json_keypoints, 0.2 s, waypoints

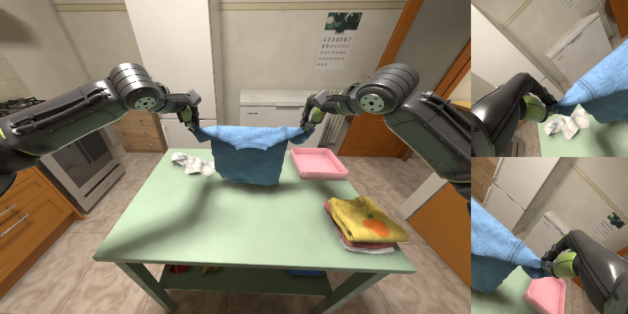R 577 -209 1099, 37 7 -93, 91 19 37, 0, tips 17 40 125, 23 51 126, 8 52 126, -12 47 121, -28 49 109. L 581 147 1096, 35 -7 -93, -91 20 -36, 0, tips 16 -38 125, 22 -51 126, 7 -50 126, -13 -47 122, -28 -49 109. Base. Camera 110 2 1308, 81 2 -58, 2 -100 0
{"right": {"points": [532.6, -217.2, 1210.8, 567.5, -210.8, 1095.7, 585.7, -207.1, 1103.2], "thumb": [17.1, 39.8, 125.1], "index": [22.6, 51.3, 126.0], "middle": [8.4, 52.0, 125.9], "ring": [-12.3, 46.8, 121.2], "little": [-27.6, 49.1, 109.0]}, "left": {"points": [538.7, 155.2, 1207.9, 571.5, 149.2, 1092.2, 589.7, 145.1, 1099.3], "thumb": [16.3, -37.6, 125.3], "index": [22.0, -51.3, 126.0], "middle": [7.3, -50.3, 125.9], "ring": [-12.5, -46.9, 121.9], "little": [-27.6, -48.5, 109.2]}, "base": [0.0, 0.0, 0.000]}

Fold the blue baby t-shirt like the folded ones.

{"right": {"points": [554.6, -221.1, 1227.9, 595.3, -214.1, 1114.8, 613.2, -210.6, 1123.2], "thumb": [21.5, 82.0, 99.6], "index": [17.8, 26.1, 112.9], "middle": [5.1, 39.7, 118.5], "ring": [-12.3, 47.6, 121.1], "little": [-27.1, 48.8, 108.8]}, "left": {"points": [560.6, 153.5, 1225.3, 599.3, 146.4, 1111.5, 617.2, 142.6, 1119.6], "thumb": [21.4, -81.4, 100.4], "index": [17.7, -26.2, 112.7], "middle": [4.7, -37.2, 118.7], "ring": [-12.5, -46.8, 121.9], "little": [-27.5, -48.5, 109.2]}}
